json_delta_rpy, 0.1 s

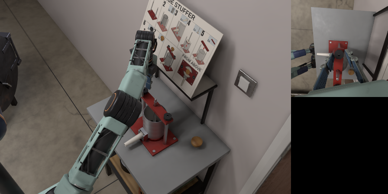R 557 329 245, 1 0 -100, 94 33 1, 44. Base. Camera 62 -400 1224, 37 53 -76, 83 -56 1

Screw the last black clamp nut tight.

{"arm": {"position": {"x": -0.2, "y": -0.5, "z": 0.1}, "rotation": {"roll": 0.1, "pitch": 0.1, "yaw": 12.0}}}
